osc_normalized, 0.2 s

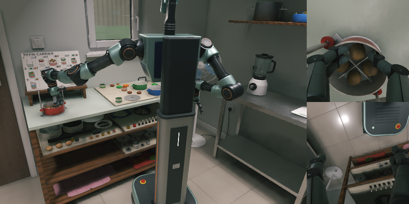R 161 -267 794, 0 0 -100, 0 100 0, 126, tips 0 -75 146, 12 74 147, -12 74 147. L 415 673 858, 7 -12 -99, -99 14 -9, 38, tips 0 28 146, 12 -26 146, -12 -27 147. Base. Camera -1101 471 1465, 88 -29 -38, -31 -95 3

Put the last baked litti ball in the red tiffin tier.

[0.000, 0.000, 0.000, 0.000, 0.000, 0.000, -1.00, 0.000, 0.000, 0.000, 0.000, 0.000, 0.000, 0.000, 0.000, 0.000, 0.000, -0.001, -0.054, 0.000, 0.000, 0.000, 0.41, 0.000, 0.000, 0.000, 0.000, 0.000, 0.000, 0.000, 0.000, 0.000, 0.000, 0.000, 0.000]
